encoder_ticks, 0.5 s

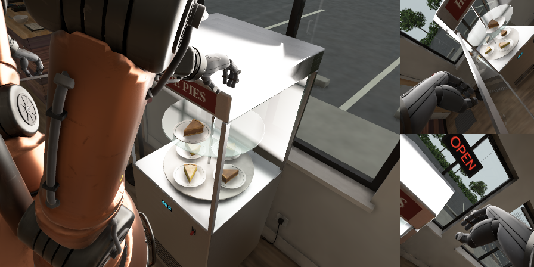R joints -18 5 18 137 72 -51 -62, 435 -69 763, 46 -6 -89, 88 -10 46, 16, tips 13 25 105, 18 53 105, 4 54 105, -11 54 102. L joints 57 34 -32 79 -123 -59 68, 231 673 552, -7 -1 -100, -100 0 7, 10, tips 13 -28 104, 18 -51 105, 4 -51 105, -11 -51 102. Torso joints 583. Camera -24 -434 1077, 58 53 -62, 71 -70 6
1848,2109,2258,3606,2864,1469,1346,16,13,25,105,18,53,105,4,54,105,-11,54,102,2696,2431,1689,2945,647,1377,2822,10,13,-28,104,18,-51,105,4,-51,105,-11,-51,102,583

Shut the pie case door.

1848,2109,2258,3606,2864,1469,1346,16,13,25,105,18,53,105,4,54,105,-11,54,102,2693,2426,1692,2966,653,1392,2808,10,13,-28,104,18,-50,105,4,-51,105,-11,-51,102,583
